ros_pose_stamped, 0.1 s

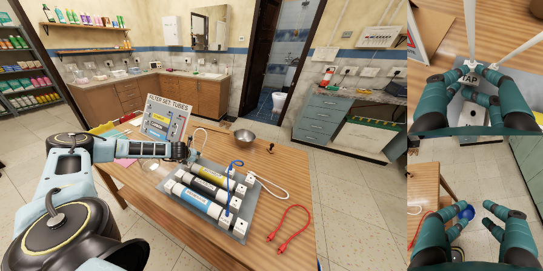R 537 -380 312, 67 -1 -74, -1 -100 0, 26, tips 18 -21 131, 19 21 131, -19 21 131, -19 -20 131. L 529 428 52, 65 21 -73, 33 -94 2, 6, tips 19 6 131, 19 -16 130, -19 -35 132, -19 -16 115. Base. Head 37 34. Camera 122 53 570, 66 50 -57, 60 -80 0
right_pose: {position: {x: 0.5374, y: -0.3795, z: 0.3119}, orientation: {x: 0.934, y: -0.003, z: 0.358, w: 0.003}}
right_gripper: {position: 0.0256}
right_thumb: {thumb_x: 0.0183, thumb_y: -0.0210, thumb_z: 0.1306}
right_index: {index_x: 0.0186, index_y: 0.0209, index_z: 0.1308}
right_middle: {middle_x: -0.0186, middle_y: 0.0207, middle_z: 0.1312}
right_ring: {ring_x: -0.0186, ring_y: -0.0204, ring_z: 0.1311}
left_pose: {position: {x: 0.5287, y: 0.4283, z: 0.0523}, orientation: {x: -0.917, y: -0.161, z: -0.362, w: 0.052}}
left_gripper: {position: 0.0058}
left_thumb: {thumb_x: 0.0190, thumb_y: 0.0059, thumb_z: 0.1307}
left_index: {index_x: 0.0186, index_y: -0.0161, index_z: 0.1301}
left_middle: {middle_x: -0.0186, middle_y: -0.0354, middle_z: 0.1318}
left_ring: {ring_x: -0.0186, ring_y: -0.0162, ring_z: 0.1148}
base: {forward: 0.0000, left: 0.0000, turn_left: 0.000}
head: {pan: 0.644, tilt: 0.601}

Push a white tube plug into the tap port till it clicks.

right_pose: {position: {x: 0.5381, y: -0.3793, z: 0.3115}, orientation: {x: 0.934, y: -0.003, z: 0.358, w: 0.003}}
right_index: {index_x: 0.0186, index_y: 0.0206, index_z: 0.1308}
right_middle: {middle_x: -0.0186, middle_y: 0.0203, middle_z: 0.1311}
right_ring: {ring_x: -0.0186, ring_y: -0.0210, ring_z: 0.1312}
left_pose: {position: {x: 0.5303, y: 0.4286, z: 0.0459}, orientation: {x: -0.919, y: -0.158, z: -0.358, w: 0.049}}
left_gripper: {position: 0.0001}
left_thumb: {thumb_x: 0.0190, thumb_y: -0.0178, thumb_z: 0.1167}
left_index: {index_x: 0.0186, index_y: 0.0229, index_z: 0.1042}
left_middle: {middle_x: -0.0186, middle_y: -0.0352, middle_z: 0.1318}
left_ring: {ring_x: -0.0186, ring_y: -0.0164, ring_z: 0.1146}
base: {forward: 0.0001, left: 0.0000, turn_left: 0.000}
head: {pan: 0.642, tilt: 0.602}
